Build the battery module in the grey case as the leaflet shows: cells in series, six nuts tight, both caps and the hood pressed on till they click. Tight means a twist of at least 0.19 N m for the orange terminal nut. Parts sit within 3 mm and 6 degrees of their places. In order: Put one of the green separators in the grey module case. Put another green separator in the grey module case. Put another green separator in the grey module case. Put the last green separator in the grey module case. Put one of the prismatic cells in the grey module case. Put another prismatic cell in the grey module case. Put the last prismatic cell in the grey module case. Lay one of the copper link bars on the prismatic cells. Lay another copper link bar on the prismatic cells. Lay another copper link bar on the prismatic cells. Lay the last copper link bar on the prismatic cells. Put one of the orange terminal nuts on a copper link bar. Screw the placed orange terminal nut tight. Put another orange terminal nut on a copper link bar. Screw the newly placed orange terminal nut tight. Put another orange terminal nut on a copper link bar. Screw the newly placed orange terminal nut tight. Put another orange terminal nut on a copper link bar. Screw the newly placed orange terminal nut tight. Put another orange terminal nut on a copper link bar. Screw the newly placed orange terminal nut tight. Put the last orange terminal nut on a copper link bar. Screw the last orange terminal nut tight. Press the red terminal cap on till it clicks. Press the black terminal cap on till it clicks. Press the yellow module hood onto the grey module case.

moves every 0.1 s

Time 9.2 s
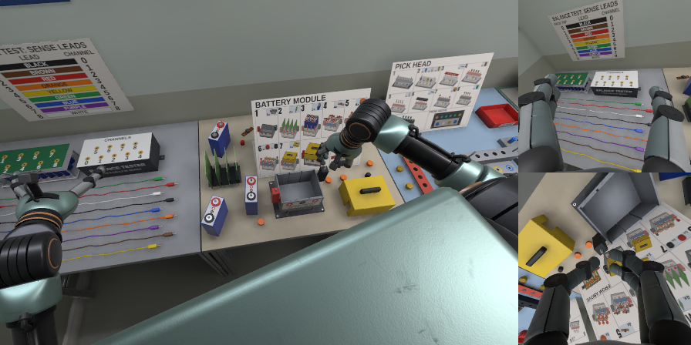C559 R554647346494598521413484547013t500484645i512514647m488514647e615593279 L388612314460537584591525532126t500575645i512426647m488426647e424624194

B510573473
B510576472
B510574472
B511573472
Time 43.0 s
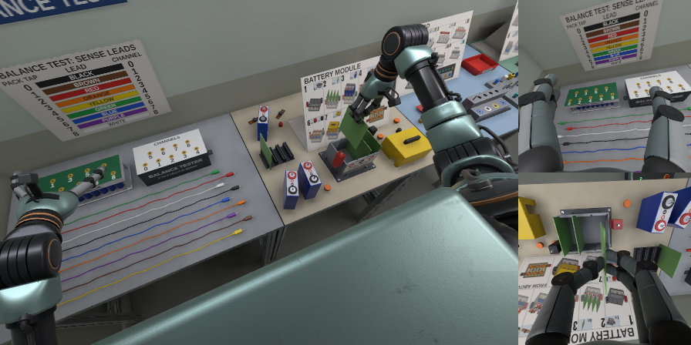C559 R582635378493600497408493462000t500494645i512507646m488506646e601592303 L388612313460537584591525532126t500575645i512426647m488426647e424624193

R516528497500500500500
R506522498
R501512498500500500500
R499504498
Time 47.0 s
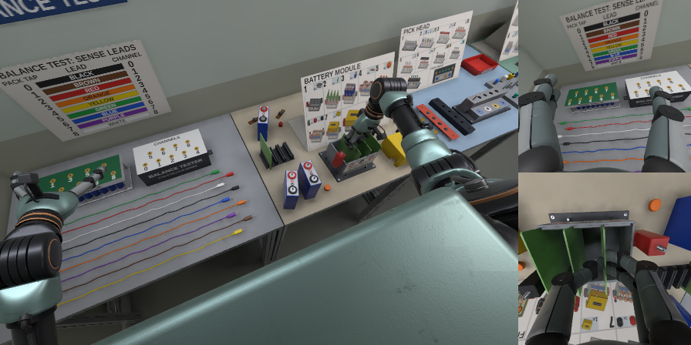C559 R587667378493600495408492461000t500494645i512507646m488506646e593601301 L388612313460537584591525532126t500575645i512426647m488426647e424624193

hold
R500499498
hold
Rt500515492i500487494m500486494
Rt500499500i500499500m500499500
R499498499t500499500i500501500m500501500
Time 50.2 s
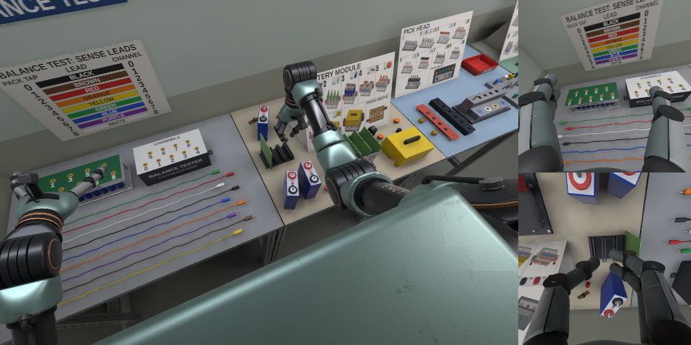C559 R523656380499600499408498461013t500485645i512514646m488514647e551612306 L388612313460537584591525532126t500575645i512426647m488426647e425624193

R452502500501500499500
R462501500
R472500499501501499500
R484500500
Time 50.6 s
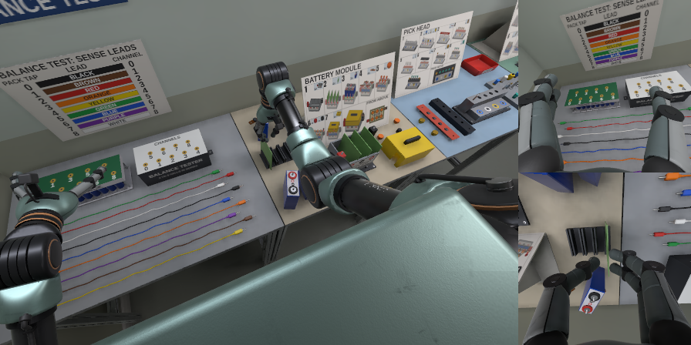C559 R508657380501600500407500462013t500485645i512514646m488514647e538609307 L389612313460537584591525532126t500575645i512426647m488426647e425624193

R494500499501500500500
hold
hold
hold
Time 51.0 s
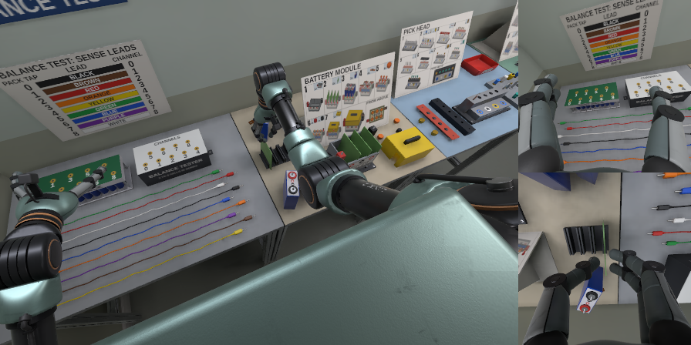C559 R507657380500600500408500462013t500485645i512514646m488514647e536609306 L389612313460537584591525532126t500575645i512426647m488426647e425624193

R501504499
R501510499
R501515499
R501518500
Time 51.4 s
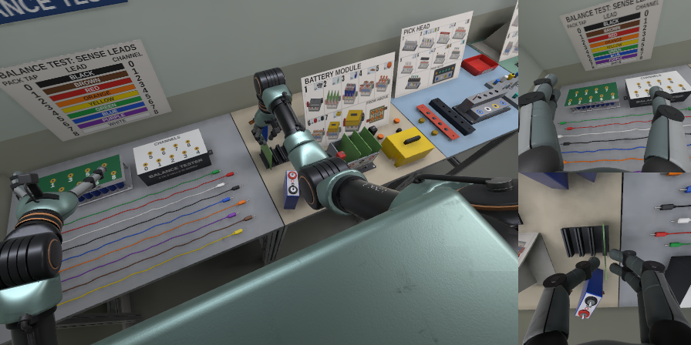C559 R507662380500600500408500462013t500485645i512514646m488514647e536609306 L389612313460537584591525532126t500575645i512426647m488426647e425624193

R500518499
R500515499t500503501i500496500m500496500
R500512499t500504501i500495500m500495500
R501508499t500504500m500495500
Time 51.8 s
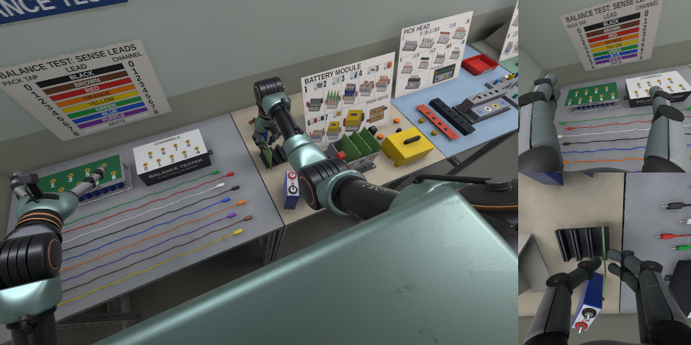C559 R507668380500600500408500462007t500487646i512511647m488511647e536609306 L389612313460537584591525532126t500575645i512426647m488426647e425624193

R501503499t500506500i500495500m500495500
Rt500506500i500495500m500495500
Rt500505500i500495500m500495500
Rt500505497i500496498m500495498
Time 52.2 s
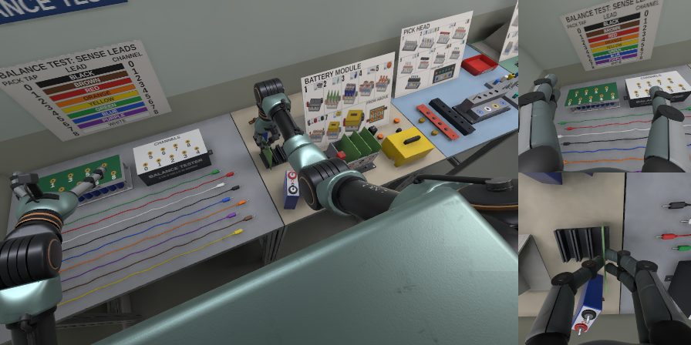C559 R507669380500600500408500462000t500491646i512508647m488507647e536610306 L389612313460537584591525532126t500575645i512426647m488426647e425624193

Rt500517490i500487493m500486493
Rt500528482i500479488m500478487
Rt500530480i500477487m500477486
Ri500477487m500476486
hold
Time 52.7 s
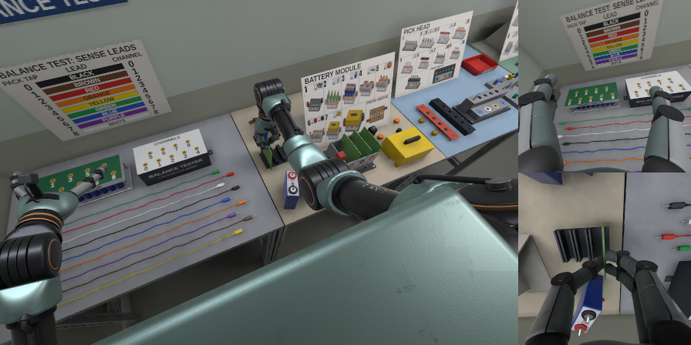C559 R507669380500600500408500462000t500493645i512506646m488506646e536610306 L389612313460537584591525532126t500575645i512426647m488426647e425624193

R501492499
R501485499
R500477499
R500470499500501500500
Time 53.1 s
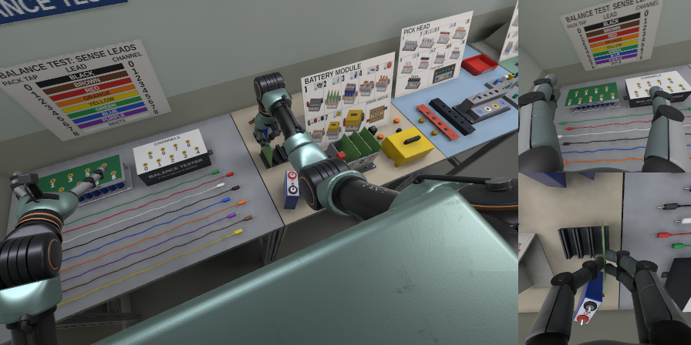C559 R507662380500600500408500462000t500493645i512506646m488506646e536610306 L389612313460537584591525532126t500575645i512426647m488426647e425624193

R501463499500504500500
R504460499500510500500
R512460498503522501500
R522462497506534503500
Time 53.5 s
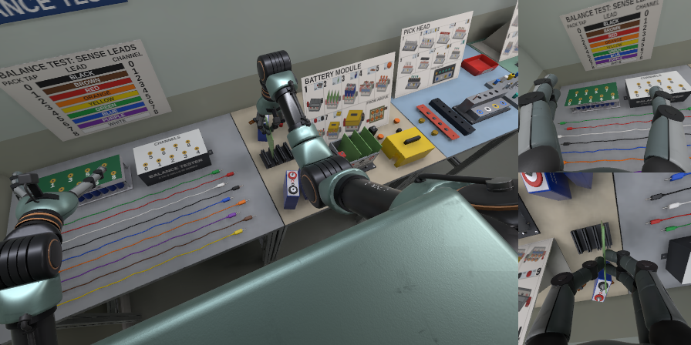C559 R511646380499600504401500484000t500493644i512506646m488506646e538609307 L389612313460537584591525532126t500575645i512426647m488426647e425624193

R532472495508541504500
R539481495509544505500
R542487495507546506500
R543488495506549507500
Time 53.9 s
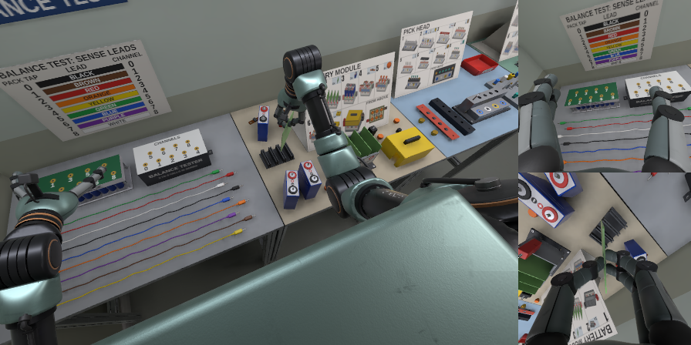C559 R526638379498599516412491546000t500494644i512506646m488506646e552614303 L389612313460537584591525532126t500575645i512426647m488426647e425624193

R544487496504550508500
R544487496502550508500
R544487496500551507500
R545487495499552507500
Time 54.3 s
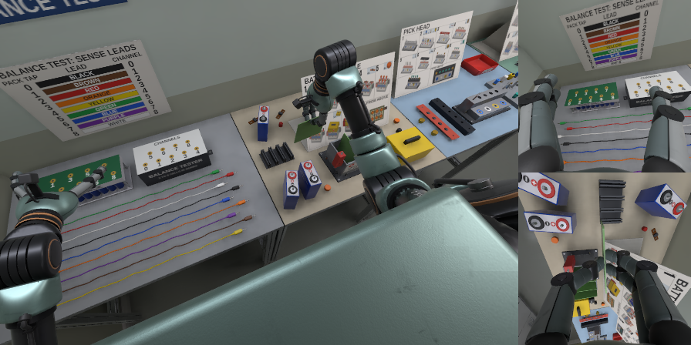C559 R544633377501598519466482593000t500494644i512506646m488506646e572612301 L388612313460537584591525532126t500575645i512426647m488426647e424624193

R544488496498550507500
R544487496497550507500
R544487496496550507500
R544489496496550507500
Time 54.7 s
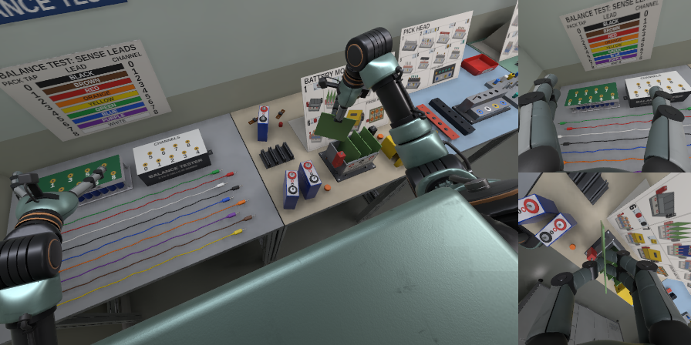C559 R563629376503599513537487592000t500494644i512506646m488506646e591602302 L388612313460537584591525532126t500575645i512426647m488426647e424624193

R543497496498550507500
R541507496501549506500
R527522496502540504500
R512533497502530503500
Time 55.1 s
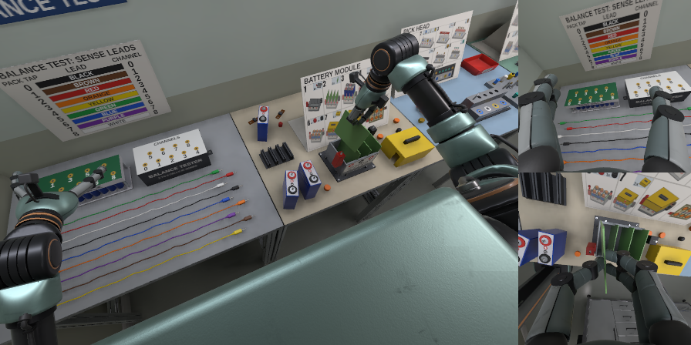C559 R577635375503599512585491552000t500494644i512506646m488506646e606592297 L388612313460537584591525532126t500575645i512426647m488426647e424624193

R502533498502520502500
R499524499501513501500
R499512499501506500500
R499503498
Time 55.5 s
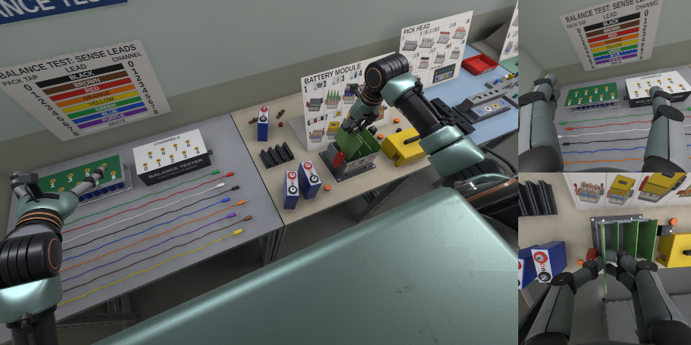C559 R577644375504599512593492537000t500494644i512506646m488506646e605596294 L388612313460537584591525532126t500575645i512426647m488426647e425624193

hold
hold
hold
hold
